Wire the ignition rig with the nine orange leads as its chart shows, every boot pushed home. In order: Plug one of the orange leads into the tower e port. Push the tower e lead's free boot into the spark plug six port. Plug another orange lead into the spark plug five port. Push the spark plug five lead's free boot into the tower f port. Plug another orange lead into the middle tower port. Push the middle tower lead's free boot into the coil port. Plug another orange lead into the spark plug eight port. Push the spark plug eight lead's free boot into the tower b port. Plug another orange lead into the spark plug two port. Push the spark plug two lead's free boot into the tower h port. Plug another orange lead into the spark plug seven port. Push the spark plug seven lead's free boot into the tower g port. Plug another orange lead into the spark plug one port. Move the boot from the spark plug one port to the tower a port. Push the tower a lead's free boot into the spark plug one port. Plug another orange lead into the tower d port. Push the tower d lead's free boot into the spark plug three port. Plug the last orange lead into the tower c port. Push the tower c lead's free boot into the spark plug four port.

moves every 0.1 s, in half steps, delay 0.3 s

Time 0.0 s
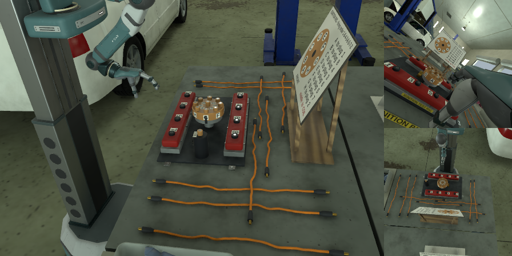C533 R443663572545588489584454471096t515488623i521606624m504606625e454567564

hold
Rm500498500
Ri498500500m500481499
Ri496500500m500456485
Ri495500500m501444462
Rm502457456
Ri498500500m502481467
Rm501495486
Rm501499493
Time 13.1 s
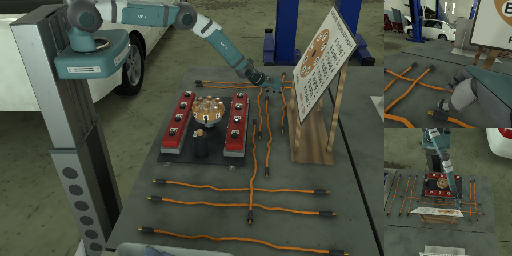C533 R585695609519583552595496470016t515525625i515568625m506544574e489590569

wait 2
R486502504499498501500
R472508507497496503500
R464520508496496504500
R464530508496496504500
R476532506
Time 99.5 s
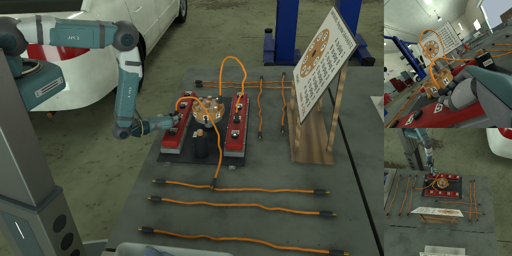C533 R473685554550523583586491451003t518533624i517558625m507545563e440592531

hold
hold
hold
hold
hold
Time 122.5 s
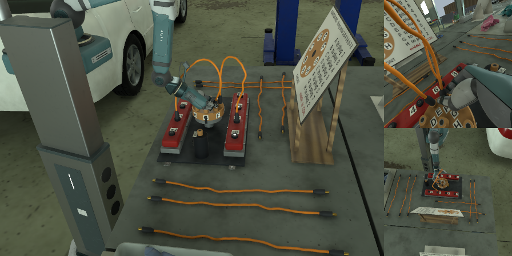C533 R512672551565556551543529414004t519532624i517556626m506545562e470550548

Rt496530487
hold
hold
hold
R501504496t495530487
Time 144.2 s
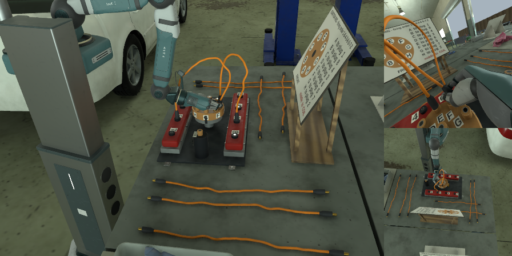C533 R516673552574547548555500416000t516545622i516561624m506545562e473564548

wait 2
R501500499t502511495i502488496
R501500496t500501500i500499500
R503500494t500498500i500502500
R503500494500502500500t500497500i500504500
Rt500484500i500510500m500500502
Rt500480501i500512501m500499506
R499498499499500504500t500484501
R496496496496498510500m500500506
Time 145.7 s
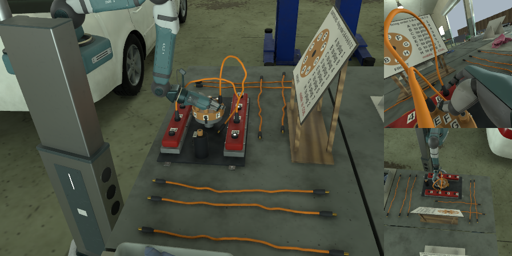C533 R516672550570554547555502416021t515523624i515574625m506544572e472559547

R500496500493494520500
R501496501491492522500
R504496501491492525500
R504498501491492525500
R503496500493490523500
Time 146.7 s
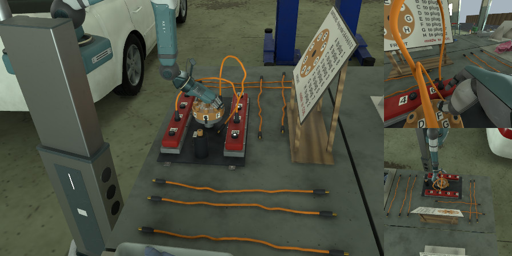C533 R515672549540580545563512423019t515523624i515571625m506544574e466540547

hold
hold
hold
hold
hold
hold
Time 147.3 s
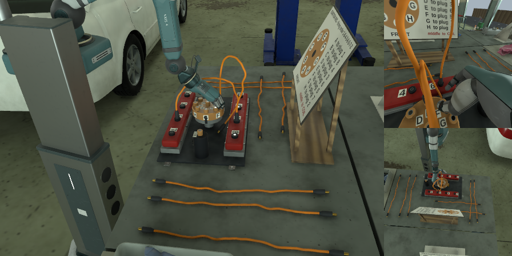C533 R515671549530585544565516426019t515523624i515571625m506544574e464537547

hold
hold
R499502499
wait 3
R500490500497498497500t500501500i500497499
R503480500495496493500t500510498i501488497m500500498
R511472499492492485500t500503500i500496499m500500501
R521470500488488478500t501512497i502488497m500500498
R531474501485486475500t500500501i500501501m500500501
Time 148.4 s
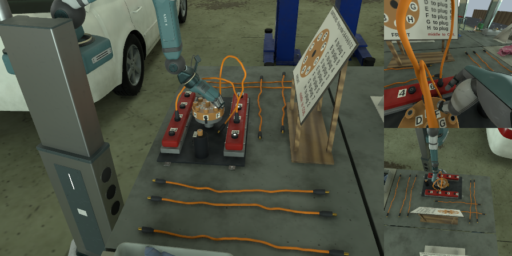C533 R515670549530585544566515426018t515524624i515569625m506544574e464537547

R537480501483488474500t501511498i501491498m500500498
R540484501483488474500t500498501i499503501m500500501
R537488501483490477500t500494502i499506502m500500501
R530492500486492482500t499491502
R521494500491494486500
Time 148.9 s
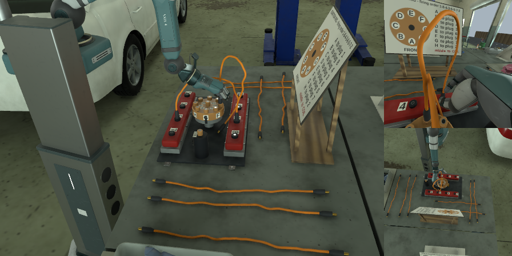C533 R523664548543583537574492433002t516534623i517559623m506543573e464537548

R510496501
R504498501
hold
hold
hold
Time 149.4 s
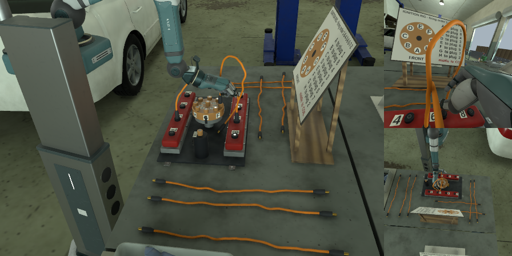C533 R529662548550580532575477438013t515527624i516566626m506543574e466541548

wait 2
R503506503501500499500
R510512507503500500500
R516520512506500500500
R519522515507500498500
R521520519507500498500
R519516520506498500500
R517510518
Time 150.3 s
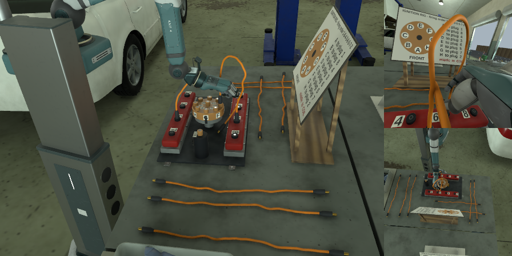C533 R531664550551579534575478438013t515526624i516566626m506543574e468544549

R512506514500498500500
R506502508500498500500
Rm500500501
hold
hold
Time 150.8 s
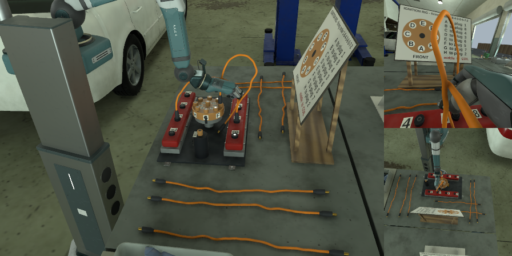C533 R535668554551578537576480438014t515526624i516566626m506544574e470548552

hold
Rt500505500i500494500
hold
Rt500505500i500494500
Rt500504500i501494500
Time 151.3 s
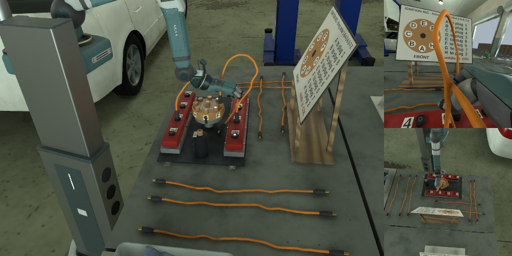C533 R535668555551578537576480438014t515526624i515567626m506544575e470548552

Rt500504500i501494500
Rt500504500i501494500
Rt500505500i501494500
Rt500505500i501494499
Rt500505500i501493499
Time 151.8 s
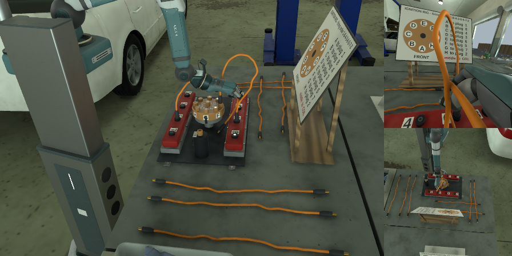C533 R535668555551578537576480438002t515533624i516557626m506544575e470548552

Rt500507500i501492498
Rt500505498i501493498m500500499
Rt501514495i502486495m500500497
Rt501520492i503478491
Rt501523491i503477490m500500497
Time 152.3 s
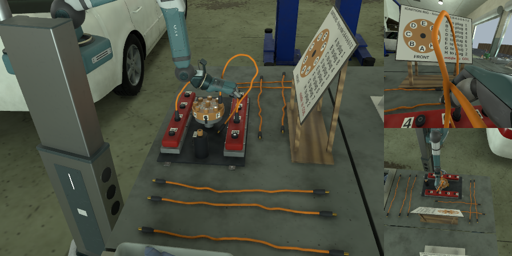C533 R535668555551578537576480438000t516536626i517555627m506544575e470548552

Rt501523492m500500497
Rm500500497
Rm500500497
Rm500500497
Rm500500497
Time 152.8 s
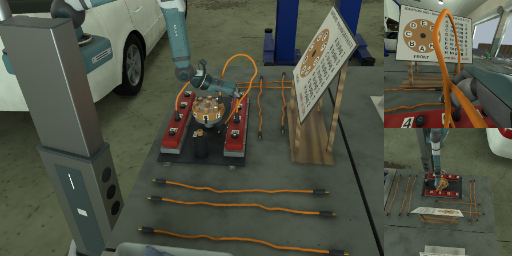C533 R535668555551578537576480438000t517537625i518552626m506544570e470548552

Rm500500497
Rm500500497
Rm500500497
Rm500501498
Rm500501498
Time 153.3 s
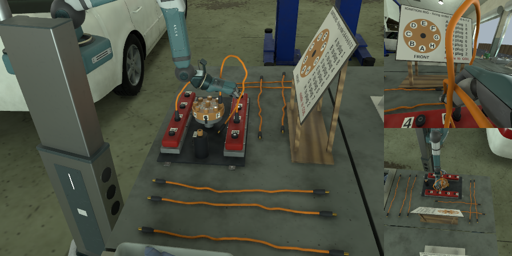C533 R535668555551578537576480438000t517537625i518552626m507544566e470548552

hold
hold
hold
R494492495500502500500
R488484489
R481474480501504499500
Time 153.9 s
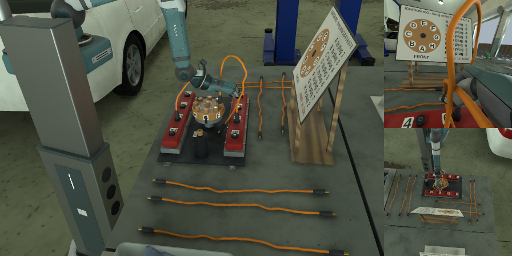C533 R535668555551578537576480438000t517537625i518552626m507545563e470548552

R472468475501506499500
R469460472503508500500
R467460471503508500500
R467460471503508500500
R467460471503510500500
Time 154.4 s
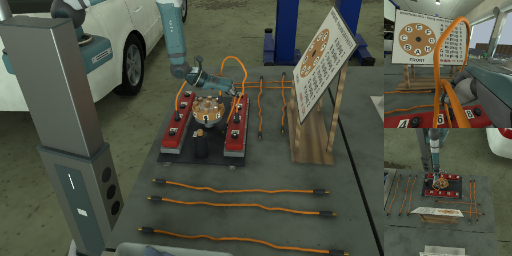C533 R530661549553577536573480434000t517537625i518552626m507545562e466541549

R469460469504510501500
R470460468503510500500
R471460466503510500500
R474460466503510500500
R475460464503510500500
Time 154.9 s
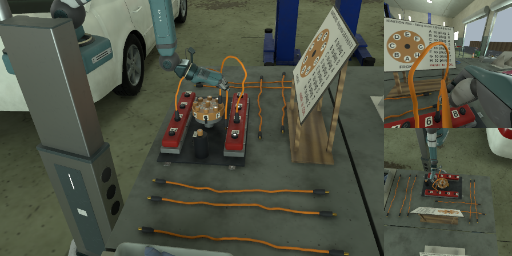C533 R522650541556576533567482428000t517537625i518552626m507545562e460530545

R477460463501510499500
R479460460500510500500
R482462460501510501500
R487468467501508501500
R490476475500506500500
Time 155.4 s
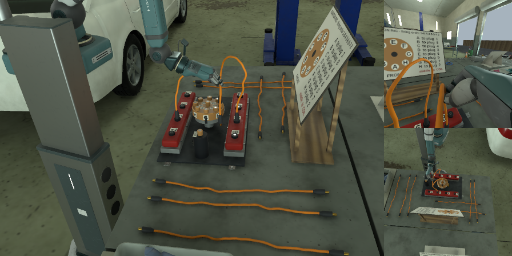C533 R516640532559575529560483422000t517537625i518552626m507545562e452521541

R496488486
R500496494
hold
hold
hold
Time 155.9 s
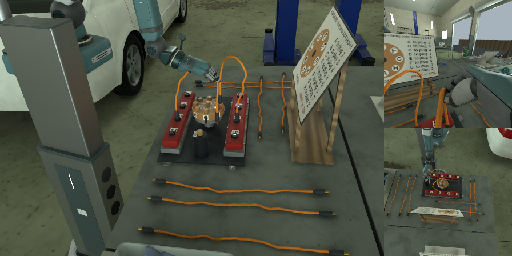C533 R514635527561575527556483419000t517537625i518552626m507545562e447516539

hold
hold
hold
hold
hold
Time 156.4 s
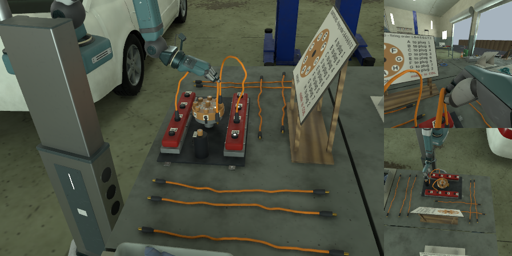C533 R514635526561575527556483419000t517537625i518552626m507545562e447516539

hold
hold
R504500490497502497500
R509502478494502495500
R519506464488502489500
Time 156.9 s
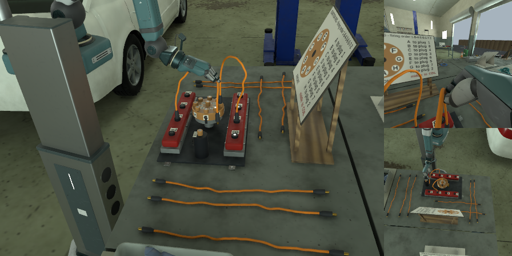C533 R514635526561575527556483419000t517537625i518552626m507545562e447516539

R526510453484502485500
R530514443479502481500
R531520439473504479500
R531528439469502480500
R529534440466502481500
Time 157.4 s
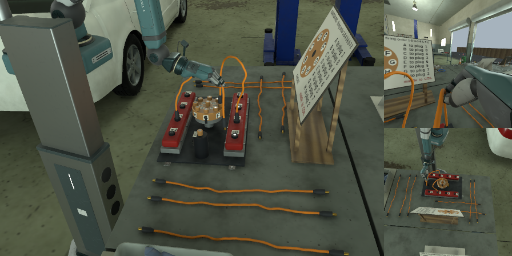C533 R518636518567572519553471420000t517537625i518552626m507545562e450521536

R528542445465502482500
R526550448467504483500
R520558454470504486500
R516564461472504489500
R514570470477504493500
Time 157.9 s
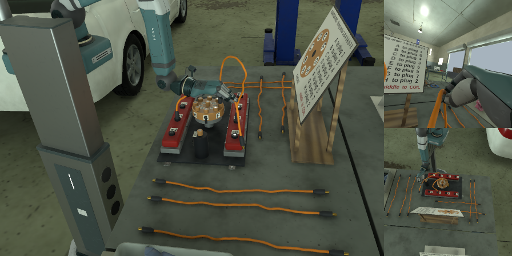C533 R528646501579561496544439434000t517537625i518552626m507545562e461546524

R511572475483502495500
R508566483487502496500
R505558488491502498500
R502544491
R501530496
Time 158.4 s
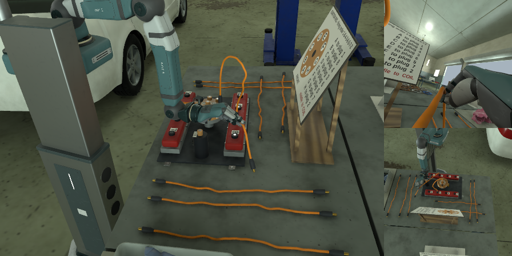C533 R531663493583553483538424446000t517537625i518552626m507545562e465570520

R500516497
hold
hold
hold
R501502499500500500500t500519493i502481492m500500501
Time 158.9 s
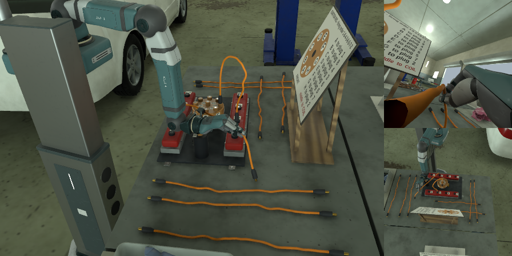C533 R532670492583552482537423448000t517537625i518552626m507545562e465578519

Rt499506497i499496498m500499505
Rt498491499i497515501m500498508
Rt499486499i498520500m500500506
Rt500485499i499519498m500501505
Rt500488499i500510498m500501504
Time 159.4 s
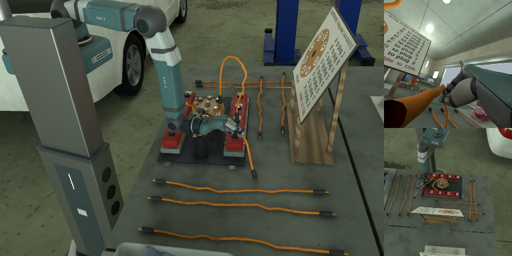C533 R532670492583552482537423448000t515535625i516555626m507543567e465578519

Rt500492499i500502499m500500502
Rt500496500m500499503
Ri500498501
Rt500501501
Rt500503500
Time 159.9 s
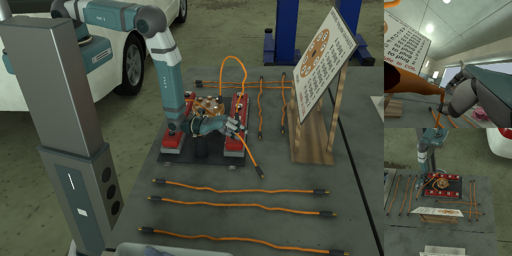C533 R532670492583552482537423447025t515518623i515572625m507544573e465578519

Rt500504501
R496496502t500504501
R490490502t500504501
R483482504t500504500
R478476504
R472474507500502500500t500502499
